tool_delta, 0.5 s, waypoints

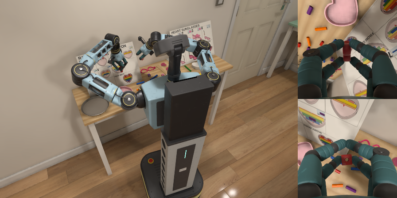R -86 696 1207, -49 76 44, 60 -8 80, 0, tips 19 -8 127, 19 4 126, -19 14 130, -19 -17 131. L -221 720 1100, 8 98 16, -89 0 46, 8, tips 19 11 131, 19 -13 131, -19 -13 130, -19 12 131. Base. Camera 923, -3 68 73, 100 4 0

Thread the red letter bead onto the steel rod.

R500500500t500504498i500494496m500480491r500521490 L500500500500500500492t500490496i500517492m500517493r500484493 B503476494
